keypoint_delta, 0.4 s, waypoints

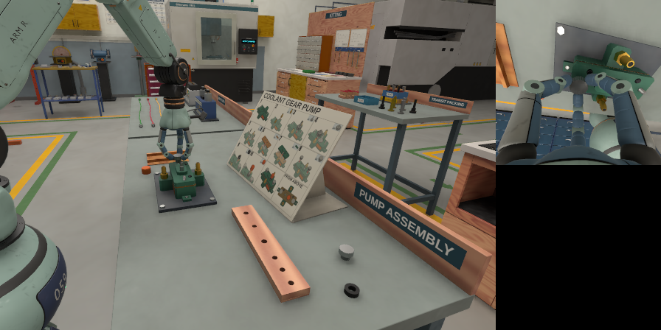R -211 320 847, 0 100 0, 2 0 -100, 26, tips 0 -20 146, 18 10 147, -19 11 146. Base. Camera 409, 1 38 92, 100 -2 0

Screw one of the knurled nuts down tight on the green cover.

R498501499458501484543501517t500496500i503502500m499501500 B500500500
